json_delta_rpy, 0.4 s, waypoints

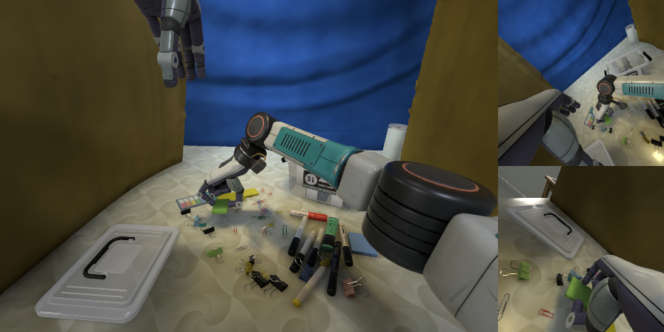R 692 114 47, 0 0 -100, 5 100 0, 11, tips 17 25 104, 17 71 105, 7 32 71, -8 29 64, -17 31 57. L 542 121 363, 0 0 -100, -100 0 0, 93, tips 15 10 122, 21 -103 119, 4 -105 123, -13 -106 119, -28 -102 98. Camera 203 7 375, 91 7 -40, 8 -100 0

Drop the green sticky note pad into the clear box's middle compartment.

{"right": {"position": {"x": 6.2, "y": -14.6, "z": 10.0}, "rotation": {"roll": 0.5, "pitch": -0.4, "yaw": -4.5}, "grip": 0.01, "thumb": {"thumb_x": 0.0, "thumb_y": 4.4, "thumb_z": -1.5}, "index": {"index_x": 0.3, "index_y": -4.9, "index_z": -1.7}, "middle": {"middle_x": 0.0, "middle_y": -0.6, "middle_z": 0.9}, "ring": {"ring_x": -0.2, "ring_y": 0.1, "ring_z": -1.1}, "little": {"little_x": 0.3, "little_y": -0.2, "little_z": 1.0}}, "left": {"position": {"x": 0.0, "y": 0.1, "z": 0.2}}}
